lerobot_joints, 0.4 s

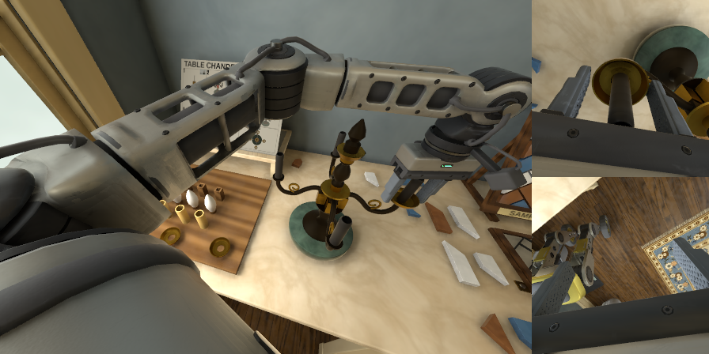R joints 24 116 14 109 129 -115 26, 250 -390 441, 0 0 -100, 0 -100 0, 110. L joints 99 1 -96 67 -80 88 -80, 485 -44 214, 0 0 -100, -57 82 0, 63. Torso joints 472. Base. Head 36 44. Camera 106 49 509, 58 43 -69, 59 -80 0
{"right_j1.pos": 23.7, "right_j2.pos": 115.6, "right_j3.pos": 14.2, "right_j4.pos": 109.4, "right_j5.pos": 129.0, "right_j6.pos": -115.2, "right_j7.pos": 26.3, "right_grip.pos": 100, "left_j1.pos": 98.8, "left_j2.pos": 1.1, "left_j3.pos": -96.2, "left_j4.pos": 66.7, "left_j5.pos": -79.6, "left_j6.pos": 88.0, "left_j7.pos": -80.2, "left_grip.pos": 58, "t1.pos": 472.0, "forward.pos": 0.0, "left.pos": 0.0, "turn_left.pos": 0.0, "pan.pos": 36.5, "tilt.pos": 43.7}

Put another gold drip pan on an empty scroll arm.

{"right_j1.pos": 23.8, "right_j2.pos": 115.5, "right_j3.pos": 14.2, "right_j4.pos": 109.4, "right_j5.pos": 129.0, "right_j6.pos": -115.3, "right_j7.pos": 26.3, "right_grip.pos": 100, "left_j1.pos": 99.5, "left_j2.pos": 1.4, "left_j3.pos": -95.6, "left_j4.pos": 66.8, "left_j5.pos": -79.1, "left_j6.pos": 88.8, "left_j7.pos": -80.2, "left_grip.pos": 69, "t1.pos": 472.1, "forward.pos": 0.0, "left.pos": 0.0, "turn_left.pos": 0.0, "pan.pos": 36.4, "tilt.pos": 43.7}
